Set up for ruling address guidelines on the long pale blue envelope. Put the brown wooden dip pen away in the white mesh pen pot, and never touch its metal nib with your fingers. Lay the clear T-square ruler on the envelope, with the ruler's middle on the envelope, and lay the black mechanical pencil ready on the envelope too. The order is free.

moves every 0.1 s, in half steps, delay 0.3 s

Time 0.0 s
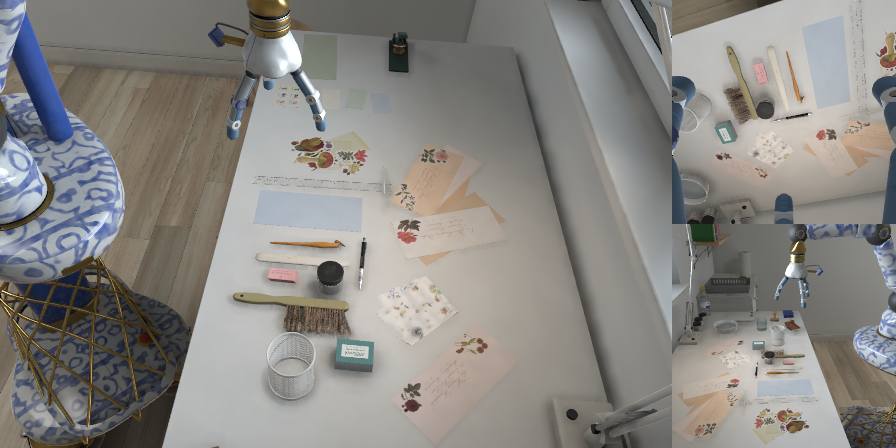C550 R481647429500600500576500566142t500418647i571541647m429541647e400584424

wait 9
R501502503
R506520510500502500500t500506500i495497500m505497500
R511542522500504500500t500512500i490494500m510494500
R519568534500506500500t500511500i490494500m510494500
R526584542500508500500t500509499i491495499m509495499
R528590546500508500500t500506500i491495500m509495500
R527592548500508500500t500505500i490495500m510495500
R527592548501508498500t500506500i490494500m510494500
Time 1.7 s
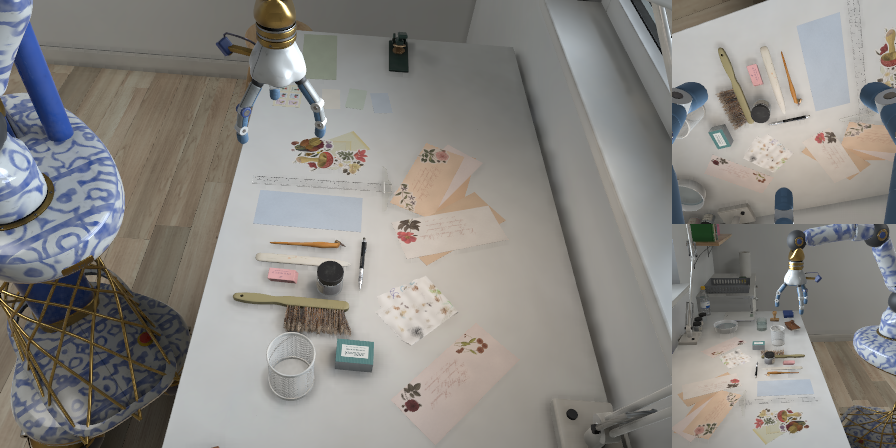C550 R484655433500600500577500564126t500429647i561535647m439535647e403586425

R527592548501508498500t500507500i490494500m510494500
R528592546501508498500t500508500i490494500m510494500
R527592548501508498500t500508500i490494498m510494498
R527590548501508498500t500508500i490494494m510494494
R529592549499508497500t500508500i490494490m510494490
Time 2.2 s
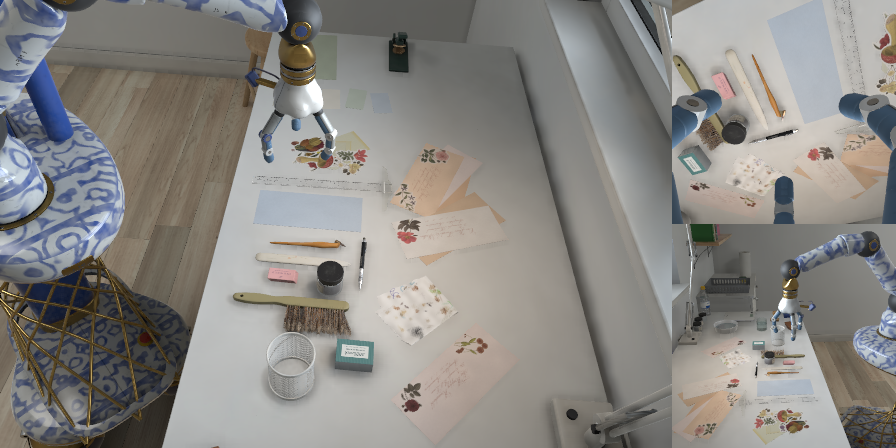C550 R491680445500600500582500557097t500439647i547527647m453527647e414595431

R528592546499508497500t500508500i490494488m510494488
R528592546500508500500t500511495i496498494m504498494
R528590546501508498500t500512491i497498496m503498496
R529590549501508498500t500512488
R530588551501506498500t500510494i496498498m504498498
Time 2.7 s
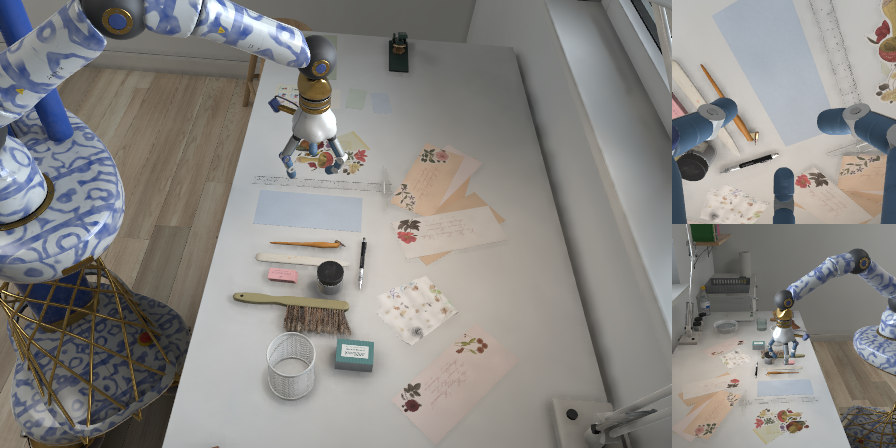C550 R498704458500600500586500551063t500452647i530517637m470517637e425610439

R533580555501506498500t500509499i489494494m511494494
R529560549t500498501i500500499m500500499
R521538538501502498500t500499497i502501501m498501501
R512516520t500497498i505503503m495503503
Rt500500498
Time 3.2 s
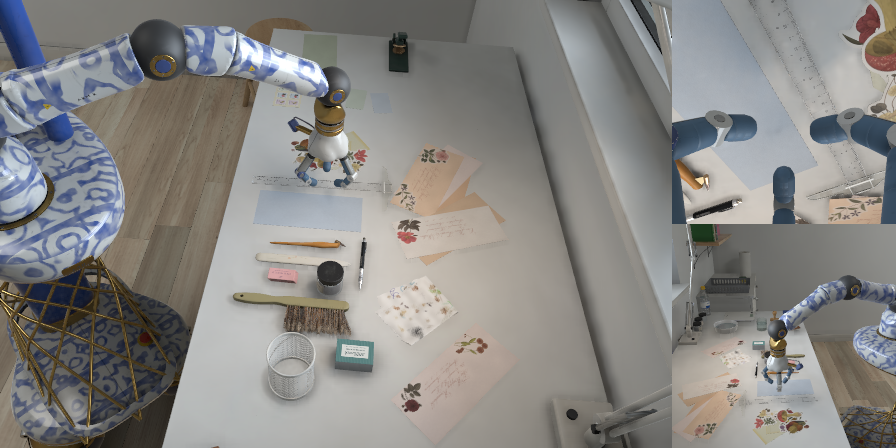C550 R506727471499600499589501545041t500470636i524514632m476514632e434635447

R502498501t500501498
hold
hold
R500504500
R500508500
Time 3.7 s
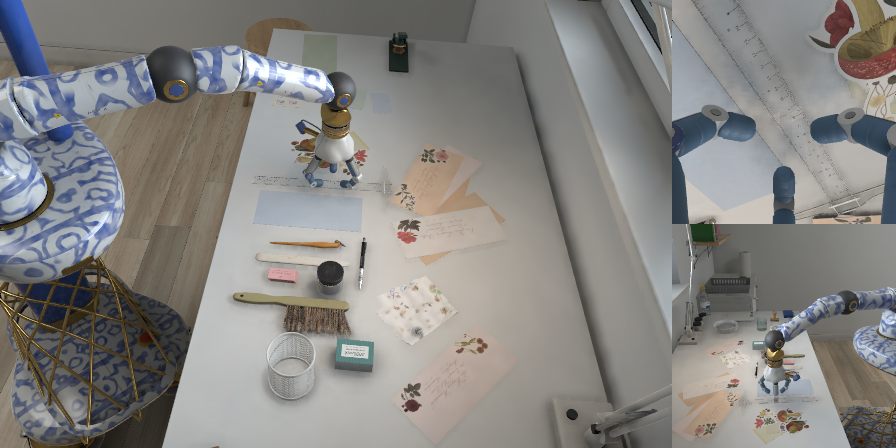C550 R509732476500600500590500544046t500469633i526515633m474515633e436646450

R500510500
R500510500
R500510500
R500510500
R500510500
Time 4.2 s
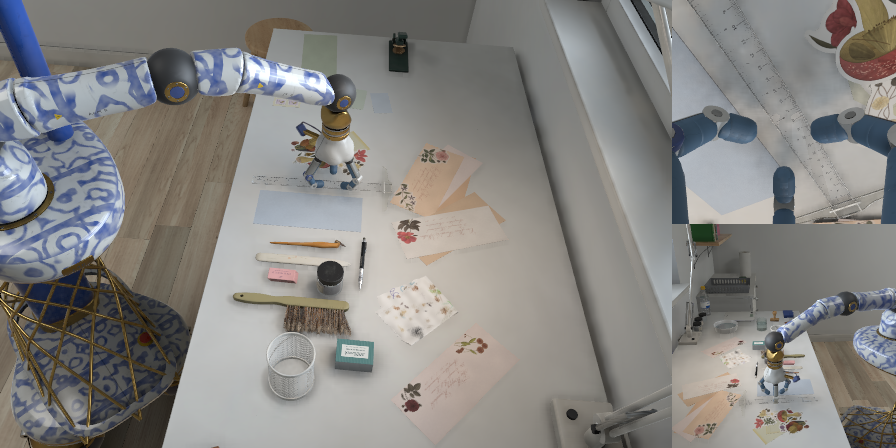C550 R509734476500600500590500545045t500469632i526515633m474515633e436647450

R500510500
R500510500
R500510500
R500510500
R500510500
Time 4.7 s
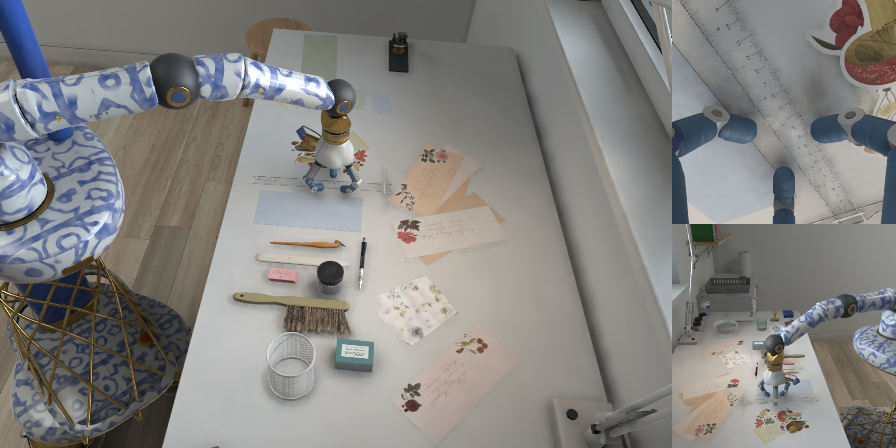C550 R509737476500600500590500544045t500469632i526515633m474515633e436650450

R500510500
R500498500
R498498499
hold
hold
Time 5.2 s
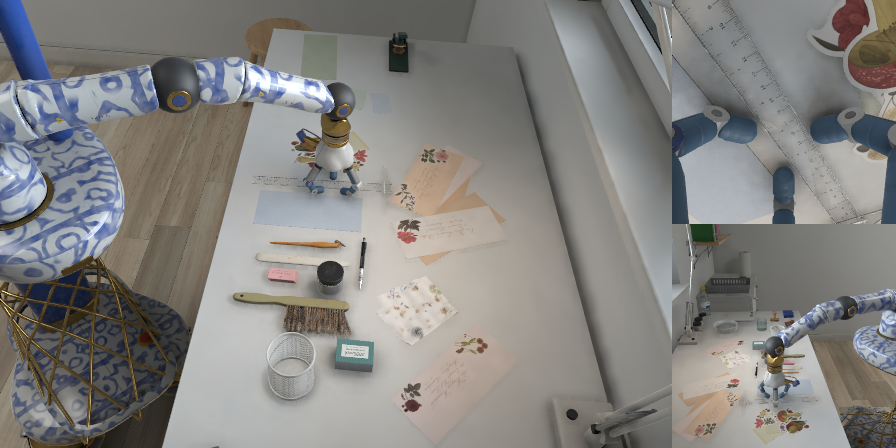C550 R509739476500600500590500544045t500469632i526515632m474515632e436652450

R500500500
hold
Rt500501501i497498500m503498500
Rt500507501i493496500m508496500
Rt500510500i495497500m505497500
Rt500506500i495497500m505497500
Rt500503500i499500500m504497500
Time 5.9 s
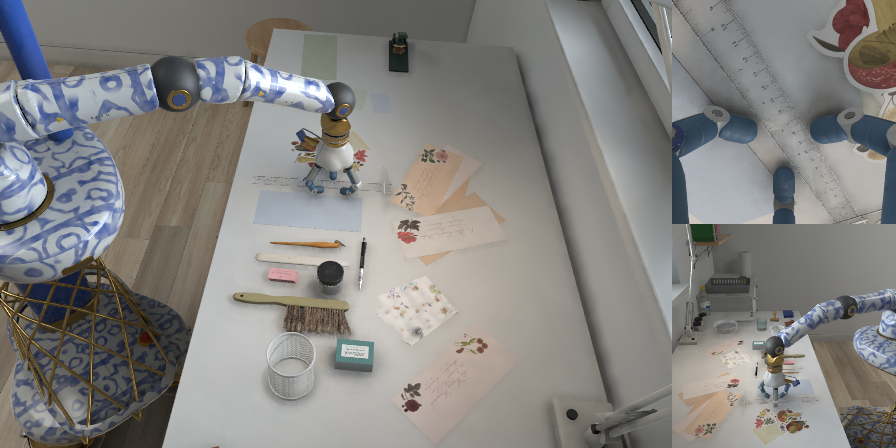C550 R509739476500600500590500545043t500470633i525515633m475515633e436651450

R500502500t500503500
Rt500498499i498499499m501500499
Rt500500498i495497497m503499497
Rt500501498i494496497m504498497
R500502500
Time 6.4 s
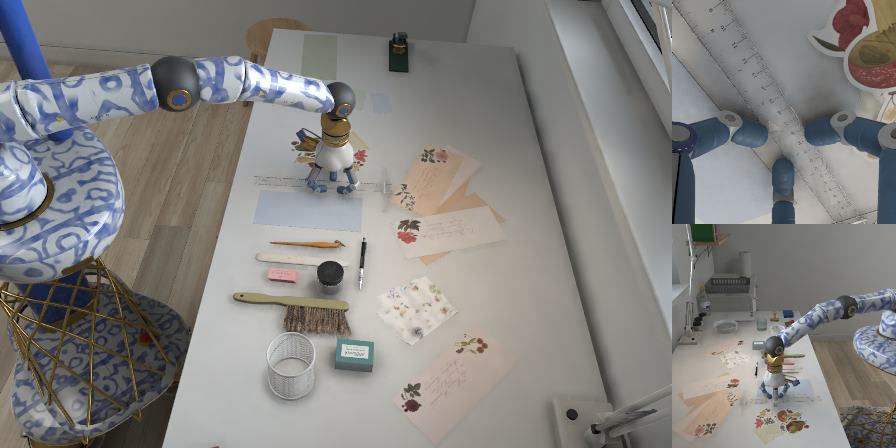C550 R509739476500600500590500545030t500478633i522513633m481510633e436651450

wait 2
R499476497i494497498m504499499
R497456489500502500500
R489462456
R481484423500502500500t500502499
R480498420
R484504443501502503500
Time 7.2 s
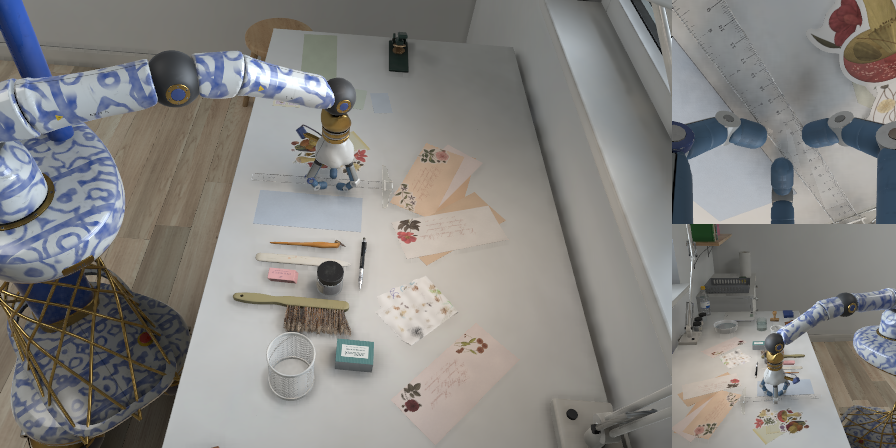C550 R509734475500600500590500544028t500477632i520512633m482509632e436646449

R492504471
hold
R498500499498500499500
R500500500
hold
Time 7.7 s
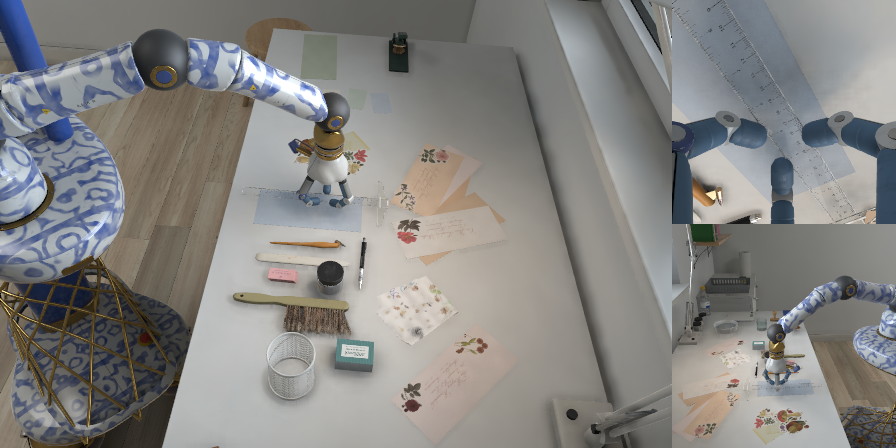C550 R505733460500600501590500543028t500477632i520512633m482509632e436633441

R500502500
R504512502
R506524501
R504522500
R501514498
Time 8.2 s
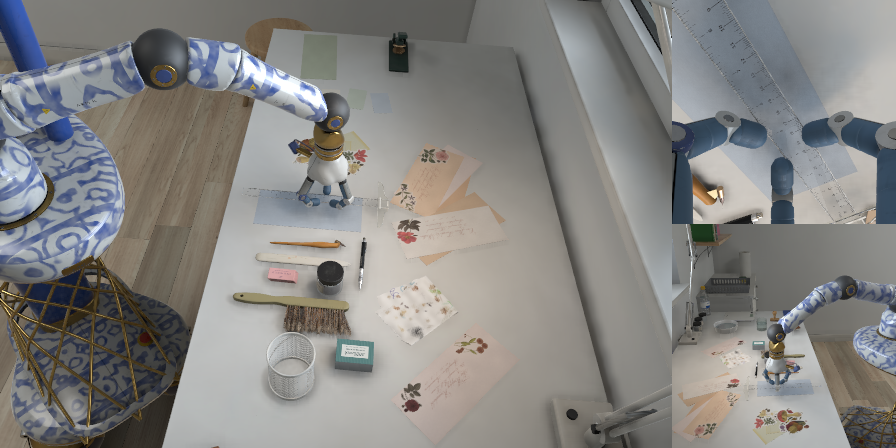C550 R505734460500600500590500543028t500477632i520512633m482509632e436634441

R500504500
Ri496498498
hold
R500500500
Rm503500499
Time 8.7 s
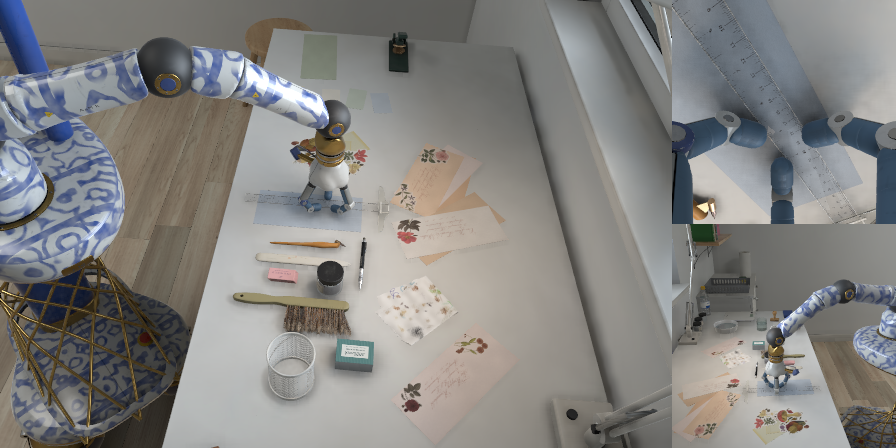C550 R506738460500600500590500543028t500477632i520512633m482508632e436637442

Rt500500499i498499499m501502500
Rt500496500i502501499m496504500
Rt500494500i505503500m493506500
Rt500494501m492506501
Ri504502501
hold
Rm500501500
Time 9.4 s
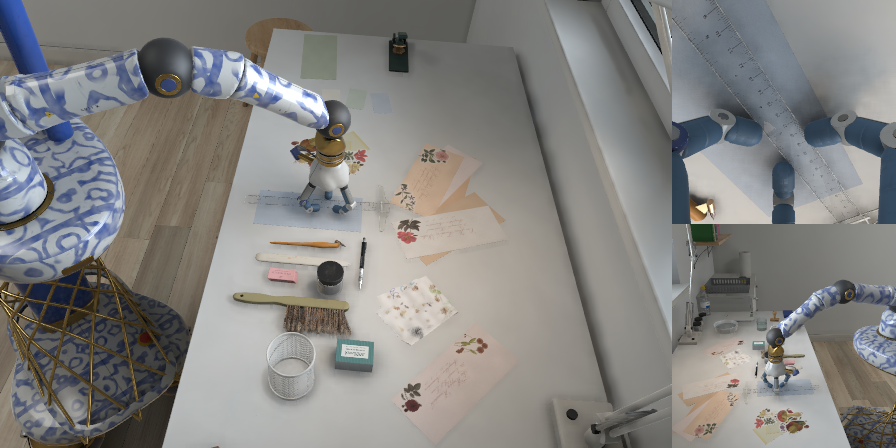C550 R506738460500600500590500543037t500472632i523513632m478513632e436637442

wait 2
R498476499t500504500i497499500m502498500
R493454492t500506500i495498500m504497500
R472452468t500506500
R445466441t500504500i496497500m504498500
R431480424500502500500t500503500i496497500m504498500
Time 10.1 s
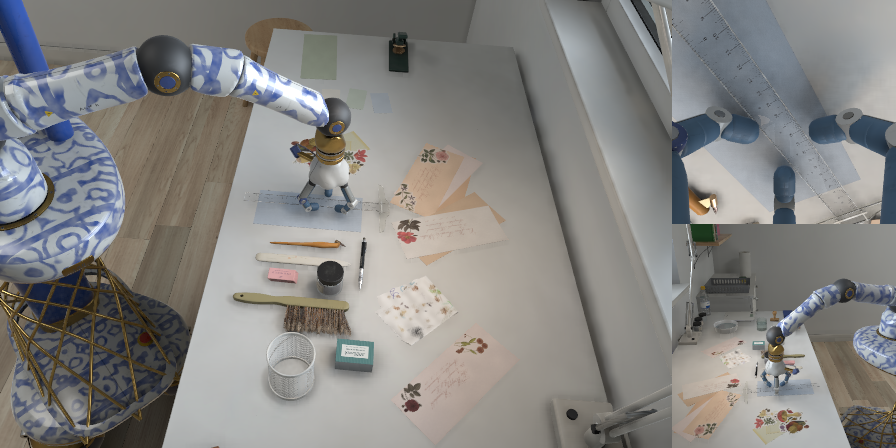C550 R506735460500600500590500543041t500472633i524514633m475514632e436636442

R426490420t500503500m504498500
R427500418t500498500i499500500m501500500
R430508422t500501498i496498498m503498498
R445518441501502503500t500501500i499499500m501499500
R464522461t500501499i498499499m502499499
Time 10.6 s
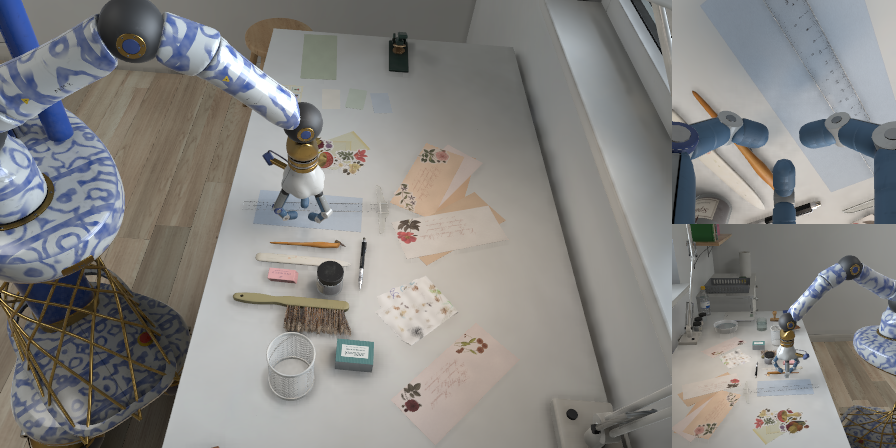C550 R491729444501600500591499542027t500479633i519511633m481511632e430616433

R481514479499500502500t500503499i496498498m504498498
Rt500501500i499500500m500500501
Rt500502499i498499499m502499499
Rt500500501i503501502m498501502
R500502500
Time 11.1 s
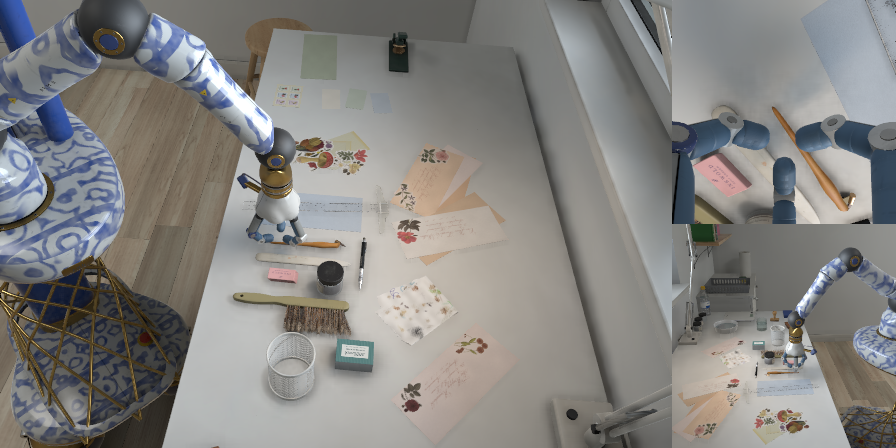C550 R481732432500600500591499542021t500480631i515509631m484509631e426609426

R501512498
R499522497500498500500
R499524497
R498522499
R500516500
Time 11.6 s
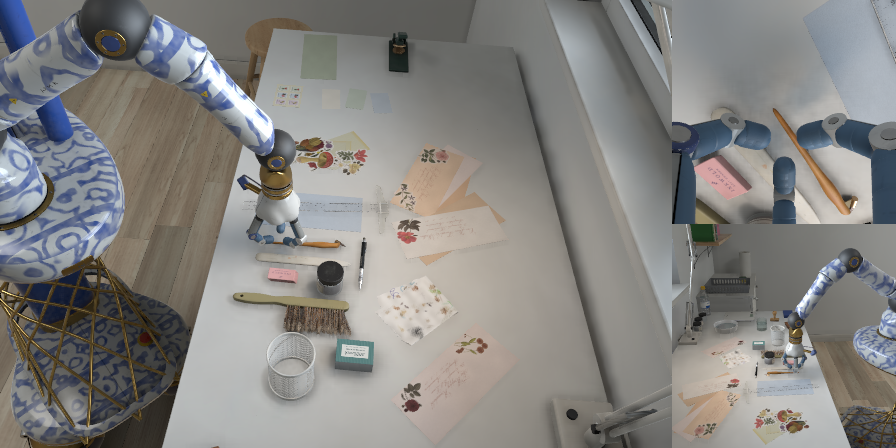C550 R481734432500600500591500542024t500480632i517510633m483510633e427610426

R500512500
hold
hold
hold
Rt500505500i495498500m504497500
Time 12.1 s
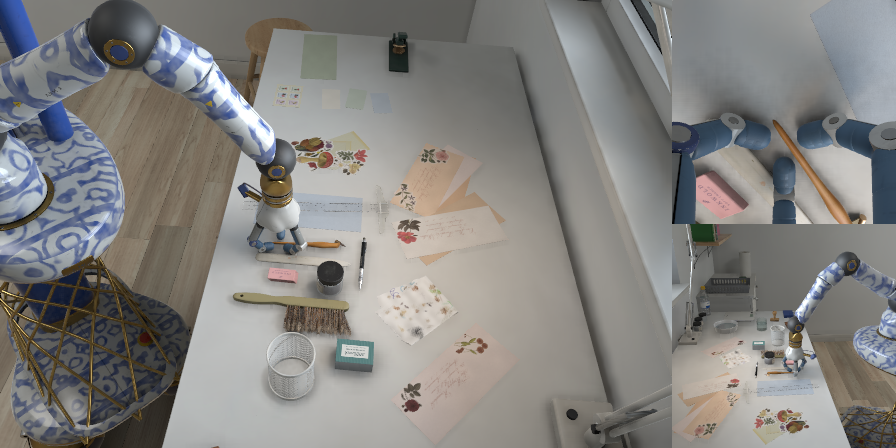C550 R481739432500600500590500543024t500480632i517510633m483510633e429613426

hold
Rt500505500i495498500m504497500
Rt500504500i496497500m505498500
Rt500504500i496497500m505498500
Rt500504500i496497500m505498500
Rt500504500i496498500m504497500
Rt500505500i500501500m504497500
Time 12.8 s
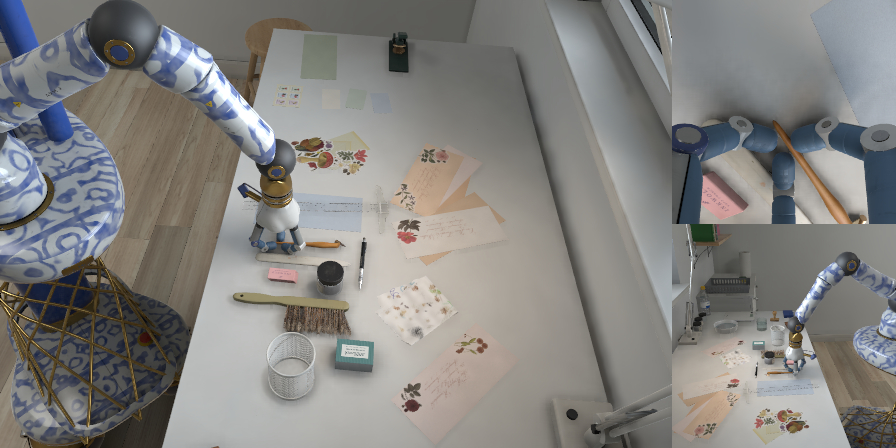C550 R481739432500600500591500543012t500486632i512507633m487507633e429613426

R500502500t500505500m505497500
Rt500506499i500500499
Rt500501498i496497497m503499497
Rt500503496i493496496m505498495
hold
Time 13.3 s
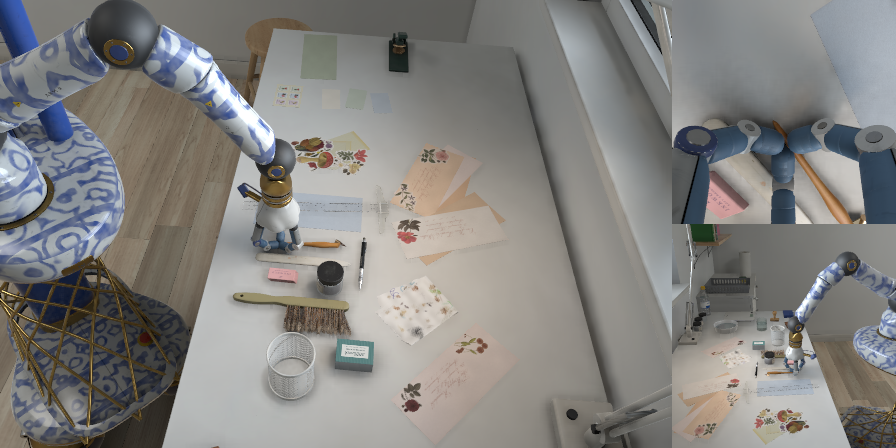C550 R481739431500600500591500543003t500492633i510506633m493503633e429613426

hold
R501472498499500502500t500503498
R501440494498498504500
R499408475494494508500
R500392455491488513500
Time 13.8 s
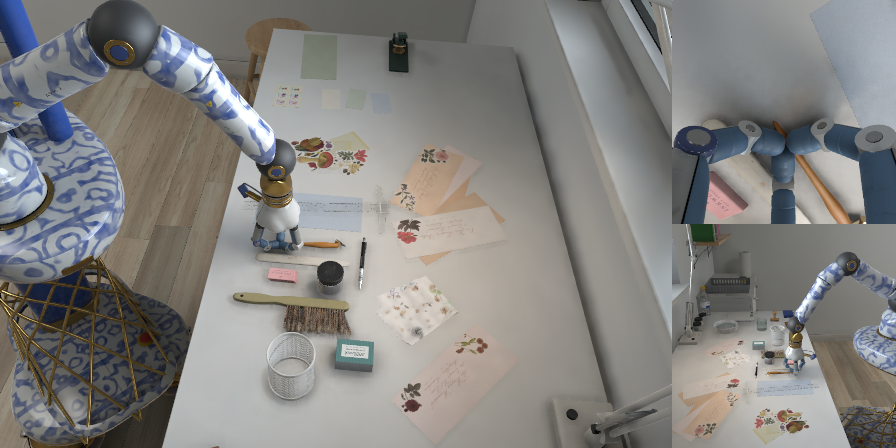C550 R481739432500600500590500543002t500492633i510506632m493503633e429613426

R503386441486486518500
R504388435485484521500
R503392428482480527500
R503402419479478532500
R503418405475472536500
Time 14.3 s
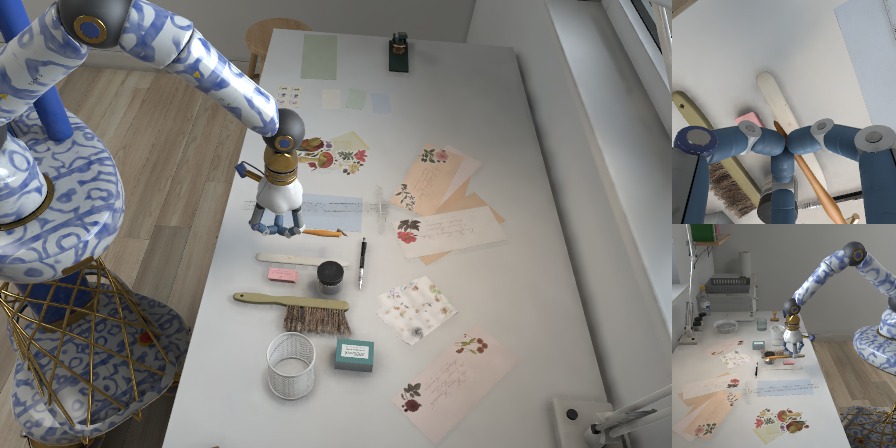C550 R481716423492599494587510549002t500492633i510506632m493503633e422603423

R504434399470468541500
R503444396467466542500
R503450396467466544500
R502454395468466544500
R502456395468466544500
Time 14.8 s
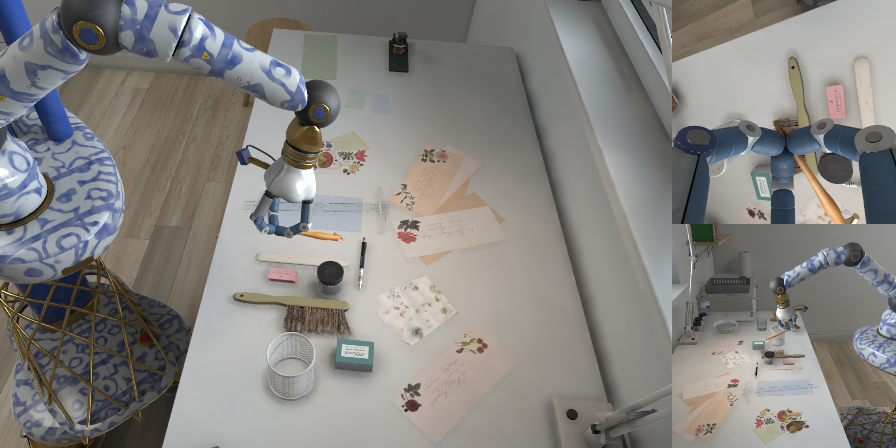C550 R481692401469591471567542561002t500492633i510506632m493503633e424606421

R502454395467466544500
R502456395467466542500
R501466393467466542500
R501478393471466539500
R500500412478476529500
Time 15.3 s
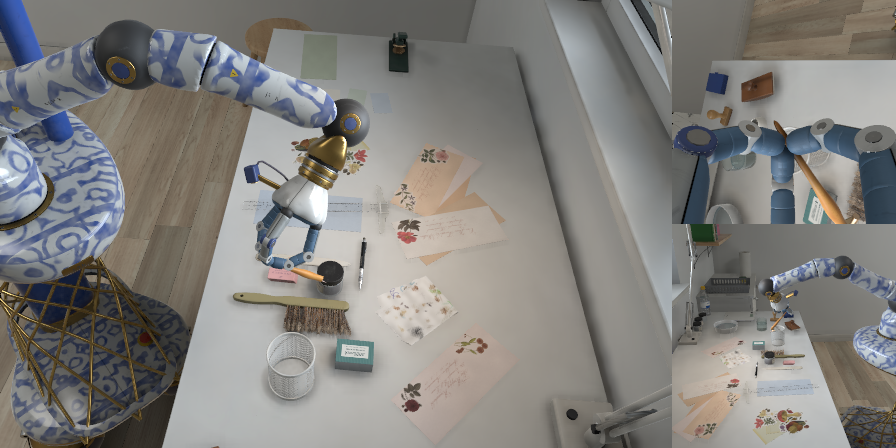C550 R481679372454563437525577559002t500492633i510506632m493503633e432619420

R500520439487486516500
R501520467
hold
hold
hold
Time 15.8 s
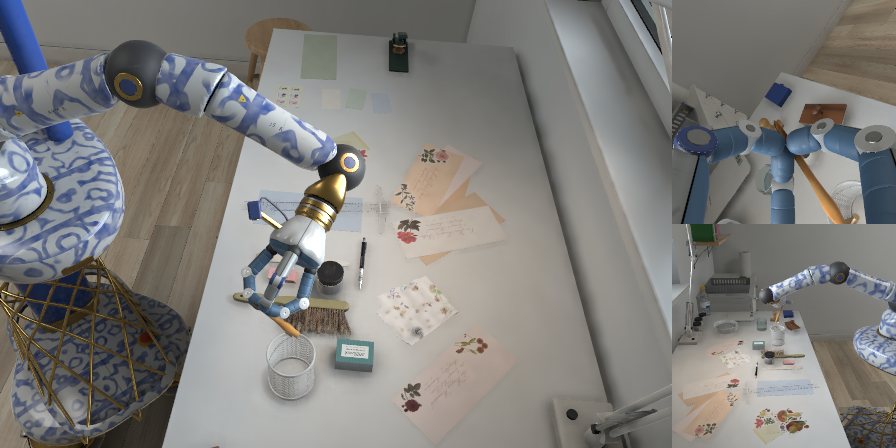C550 R481676349456535417490590543002t500492633i510506632m493503633e434625417

R505512503501498503500
R509526505502496505500
R509544505502498505500
R507554504500498504500
R504560502
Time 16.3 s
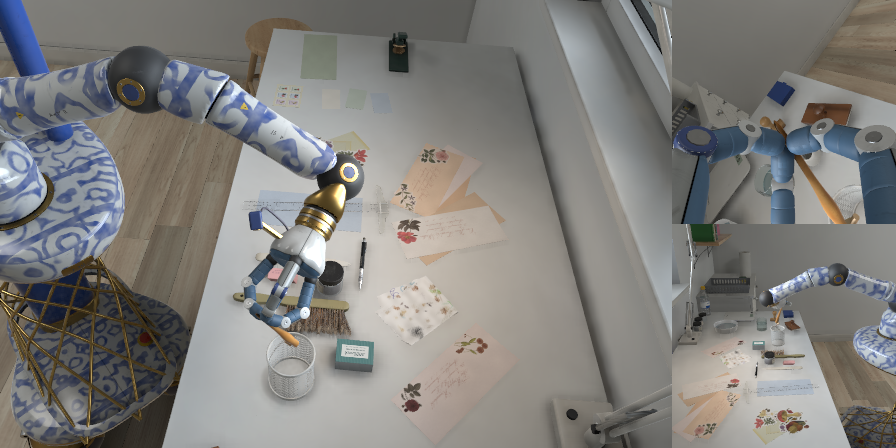C550 R482678347457534416488589543002t500492633i510506632m493503633e435626417

R502560501
R500562500
R500560500
R500548500
R500534500
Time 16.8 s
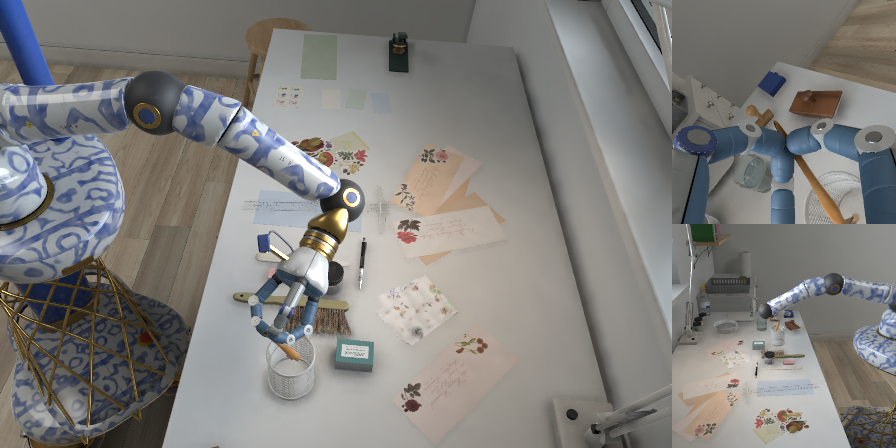C550 R483693348457533416485589543002t500492633i510506632m493503633e438636416

R500524500
R500518500
R498510499
hold
hold
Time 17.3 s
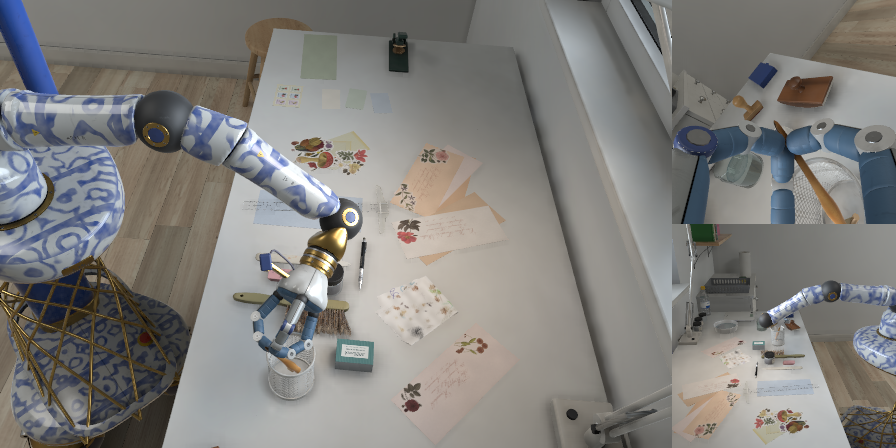C550 R484703348457533416485589543002t500492633i510506632m493503633e440644416

hold
Rt500502498i495497497m504499497
Rt500498499i499499499m500501499
Rt500494500i503501500m496504500
Rt500494500i504502500m494505500
Rt500495500m494505500
Rt500498500m497502500
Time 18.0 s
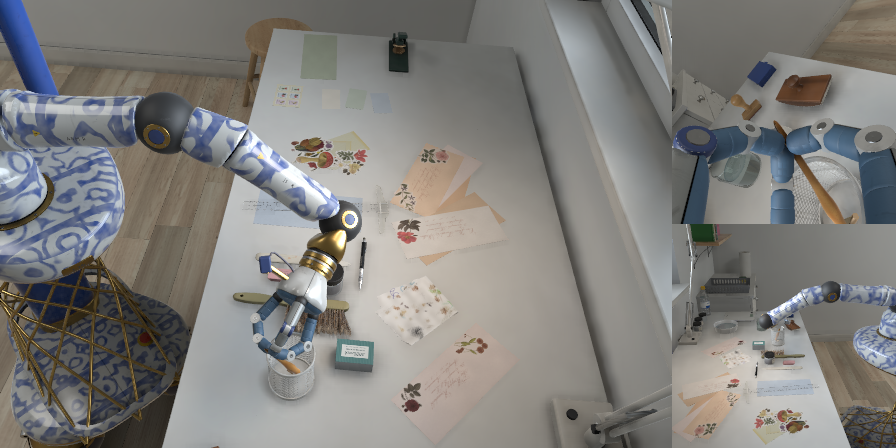C550 R483704348457533416485589543003t500491632i510506632m492503633e440645416

hold
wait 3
R508476515502500501500t500494500i505503500m495503500
R520456535505500498500
R534458562519494494500t500496500
R547474580534486490500
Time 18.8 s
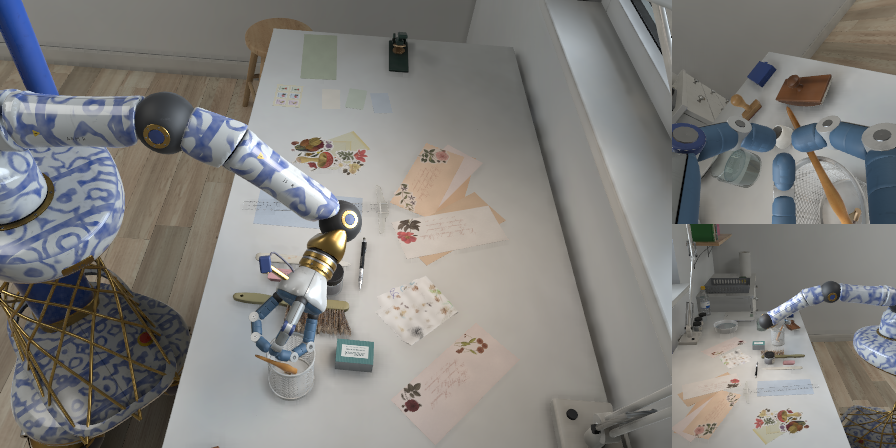C550 R483704348457533416485589543015t500485632i513508632m487508632e440645416

R551494584545480487500
R554512584552478486500
R553522581555476485500
R555526582556476483500
R553526581556476483500
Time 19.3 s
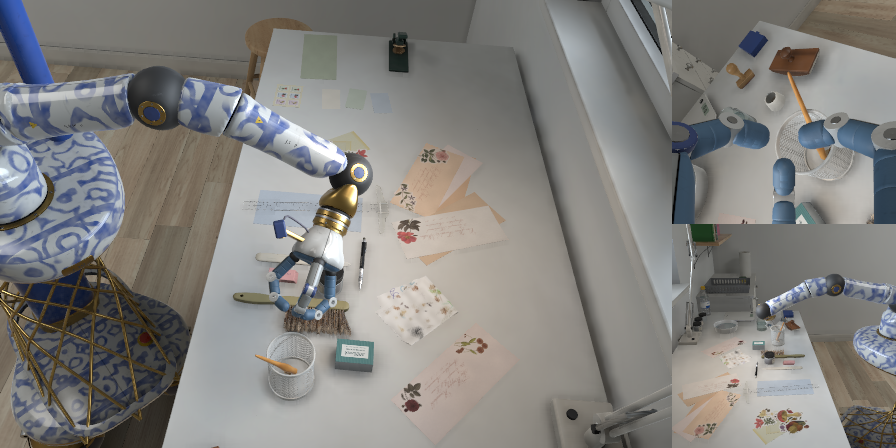C550 R493697364467553422485579560026t500479633i518510632m482511632e438635420

R553526581556476483500
R553526581556476483500
R554528579554476483500
R554540579553476484500
R553554576550478485500
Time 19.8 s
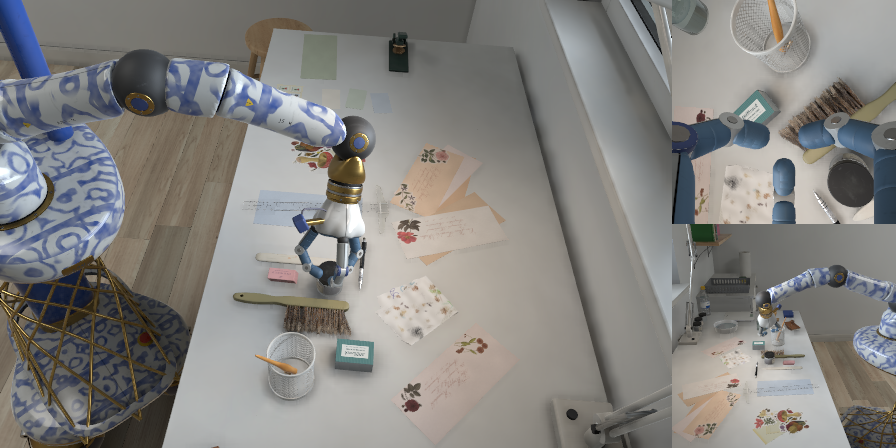C550 R508705387491587452477545586026t500479633i518510632m482511632e435627416

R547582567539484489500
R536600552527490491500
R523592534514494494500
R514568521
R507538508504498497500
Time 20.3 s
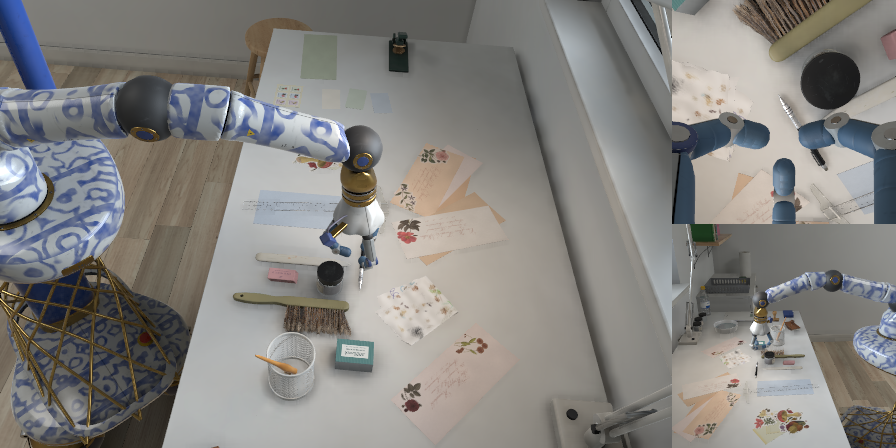C550 R522717408507599493463510592026t500479633i518510632m482511632e438637410

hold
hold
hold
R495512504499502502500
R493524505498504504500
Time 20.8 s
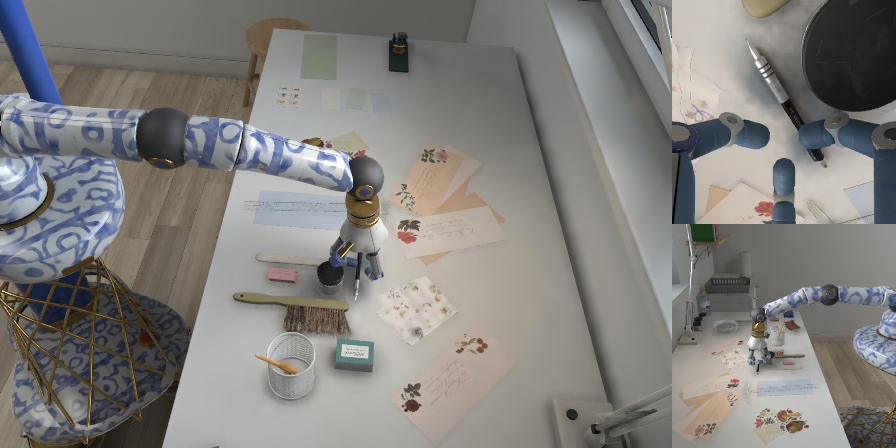C550 R525732414510599500460504592026t500479633i518510632m482511632e440650412

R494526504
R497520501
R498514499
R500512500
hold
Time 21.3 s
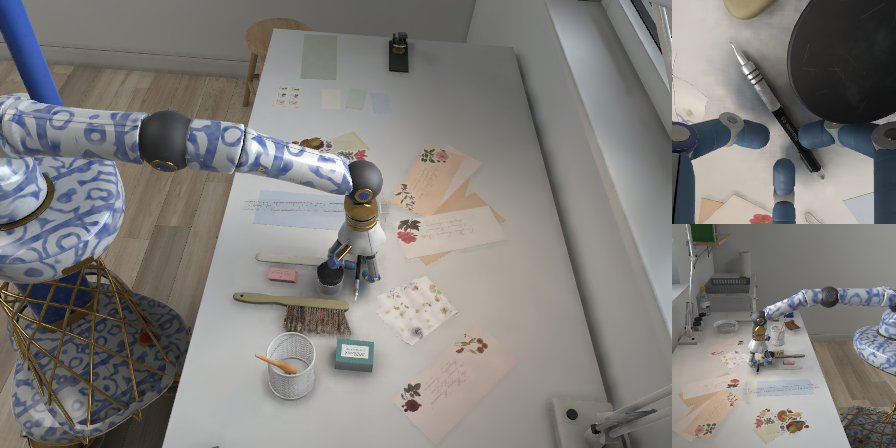C550 R524736415509600499462504592026t500479633i518510632m482511632e440652413

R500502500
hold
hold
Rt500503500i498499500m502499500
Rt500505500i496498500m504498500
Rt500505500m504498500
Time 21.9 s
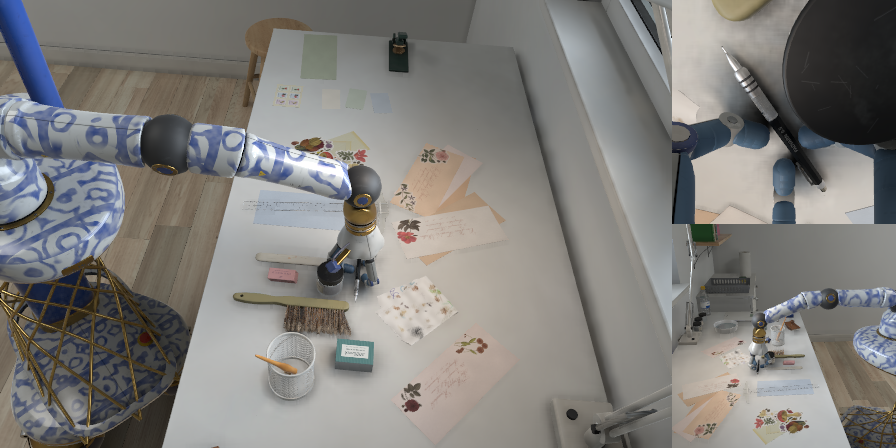C550 R524738414509600499462504592026t500479633i518510632m482511632e440654413

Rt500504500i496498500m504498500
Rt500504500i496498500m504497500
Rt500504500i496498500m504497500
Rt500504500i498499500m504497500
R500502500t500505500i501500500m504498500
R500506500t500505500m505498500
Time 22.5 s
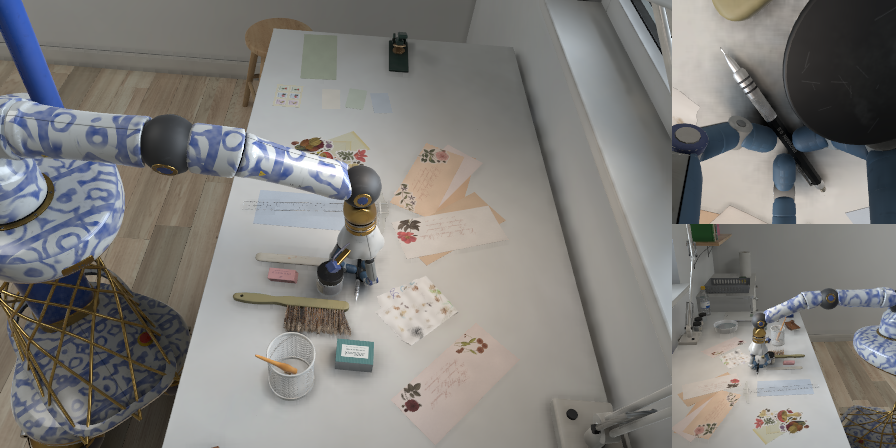C550 R524738414509600499462504592013t500486633i513508633m487507633e440654413

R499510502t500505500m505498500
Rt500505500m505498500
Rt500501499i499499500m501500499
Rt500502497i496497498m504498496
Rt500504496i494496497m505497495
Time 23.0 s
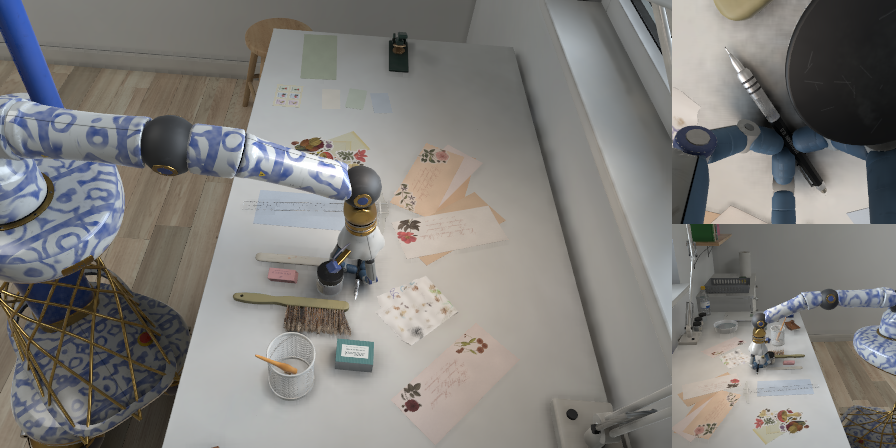C550 R524739414509600499462504592007t500491633i514508632m492504633e440654413

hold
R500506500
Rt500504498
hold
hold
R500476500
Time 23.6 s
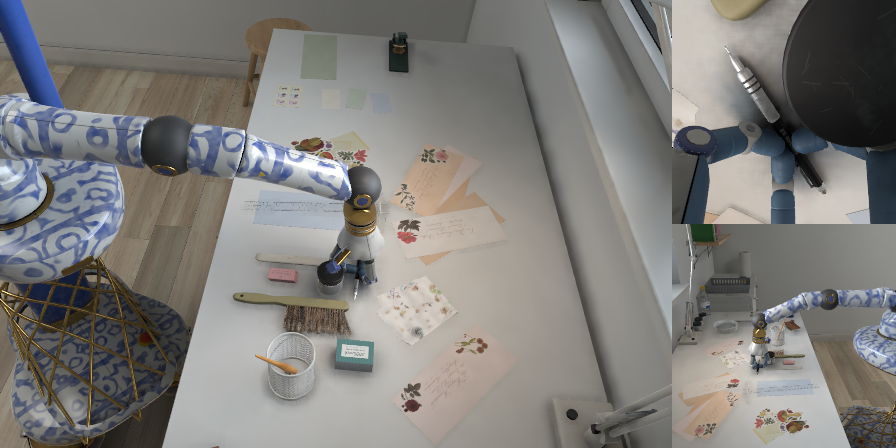C550 R524739415509600499462504592005t500492632i513508631m493503632e440655413

R499450502502502501500
R491424509502514501500
R484420519501528503500t500502498i497497498m503499498
R477442528501540503500i496497498
R472474537503550504500t500503498m504499497
R468490540504556502500i495496497m505499497
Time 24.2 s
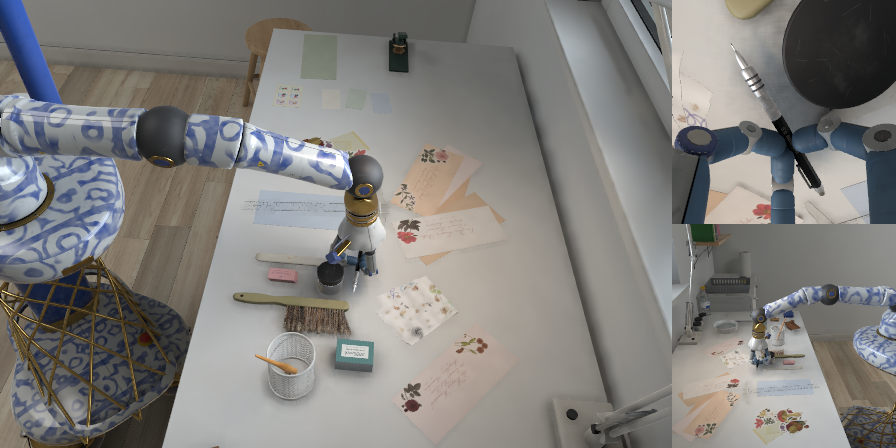C550 R524730415509600500465503594005t500492632i513508632m493503632e440647412

R468494540504556502500
R468494540503558504500
R470494541503558504500
R470494541503556504500
R469492538503556504500
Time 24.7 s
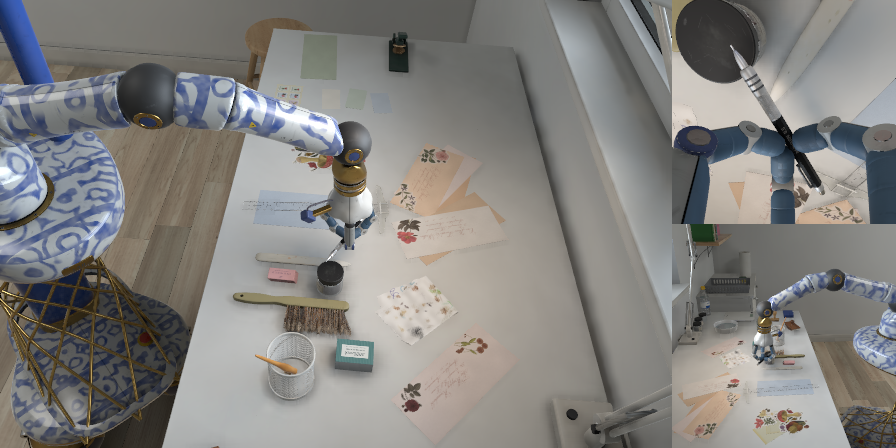C550 R517722425506600498509501600005t500492632i513508632m493503632e437631416

R468492540504556502500
R470494541504556502500
R468494540503556504500
R468500540503556504500
R466524545504550502500
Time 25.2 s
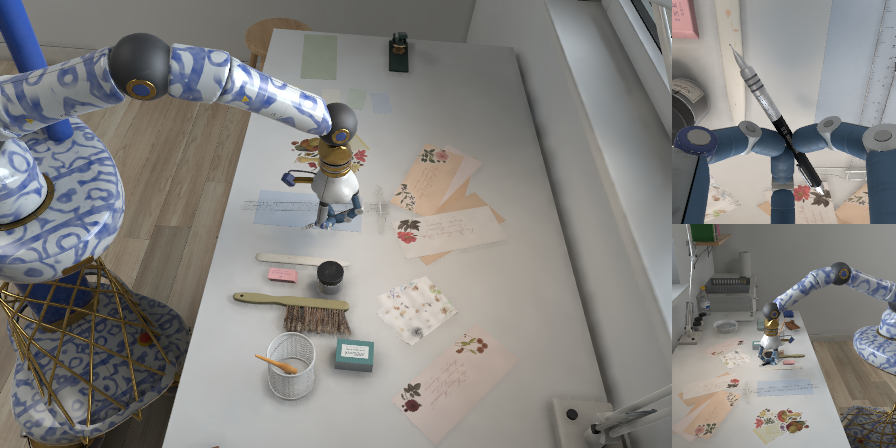C550 R509720435503600499557499582005t500492632i513508632m493503632e434623422

R462552548502540501500
R468560540501526503500
R478550529501512503500
R488528514
R495508504t500502498i496497498m503499498
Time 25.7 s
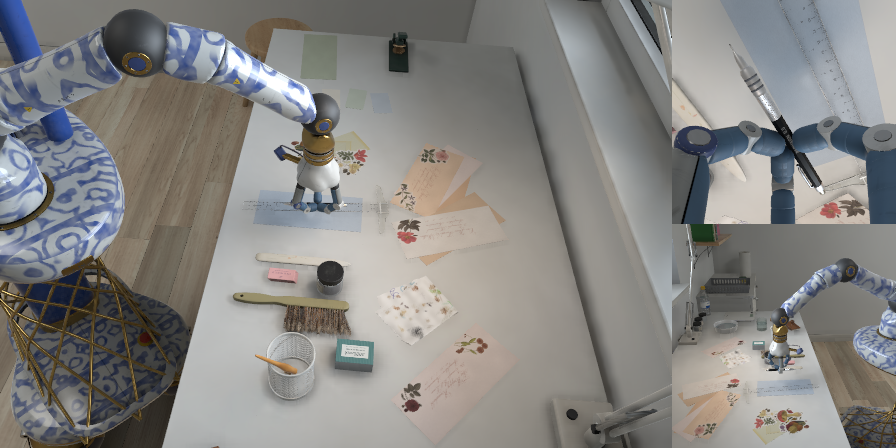C550 R500725447501600500588499548005t500492632i513508632m493503632e432619430

hold
hold
R500520496500494500500
R501538494500490500500
R500534496500492500500
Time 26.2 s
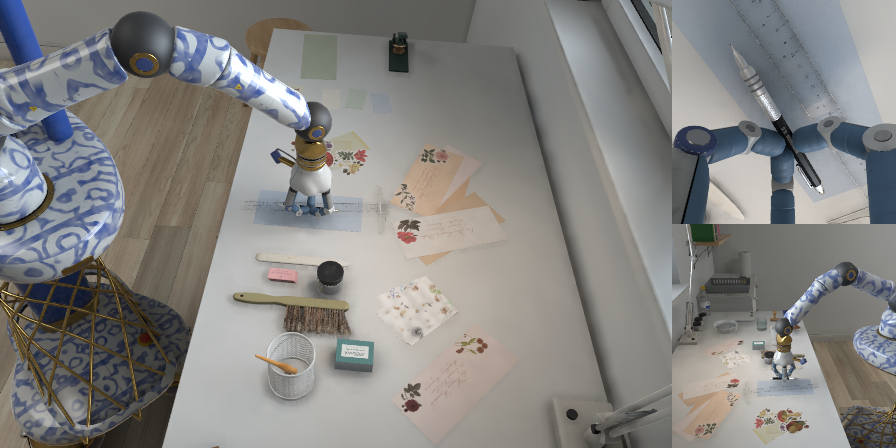C550 R497732451500600500590500543005t500492632i513508632m493503632e433622433

R501516498
hold
R500502500
hold
hold
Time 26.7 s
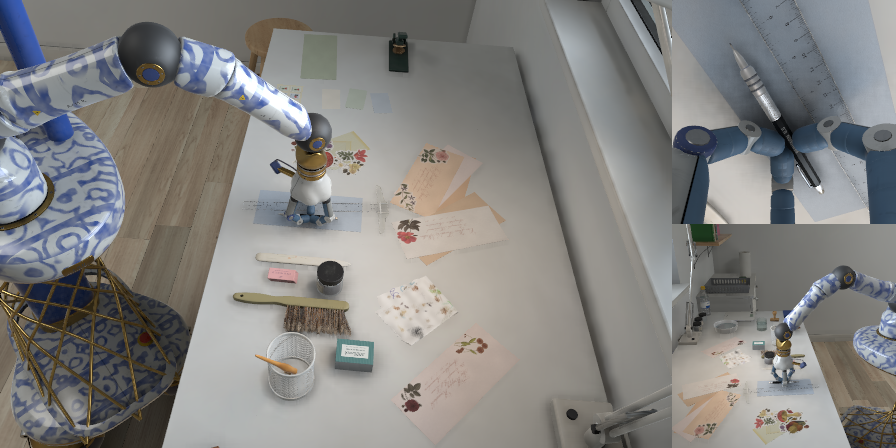C550 R497738450500600500588500548005t500492632i513508632m493503632e434626432

R500496500m503500498
Rt500500499i498498498m500501499
R500496500t500494500i501500499m495504500
R500496500t500490501i502501500m492506501
R500496500t500491501i503501501m492506501
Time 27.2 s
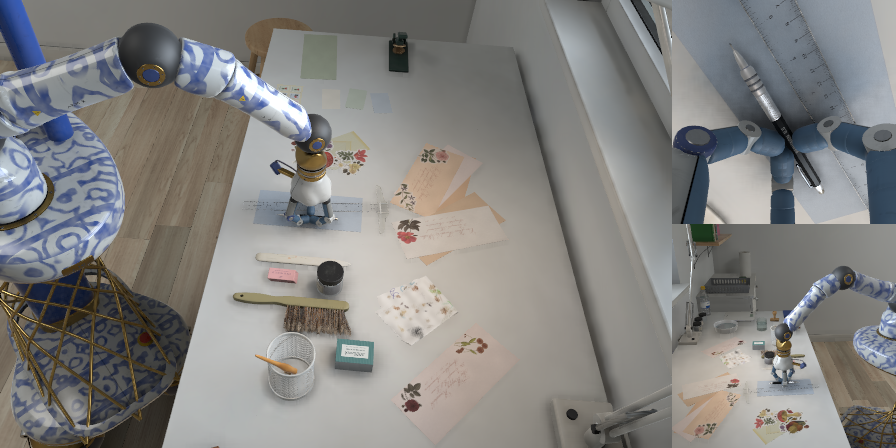C550 R497738450500600500588500548005t500492632i513508632m493503632e434626432

R498496499i502501501
R498490499t500499500
R500482500t500498500i502501500m498501500
R500470500t500493500i506504500m494504500
R497458501t500490500i508505500m492505500
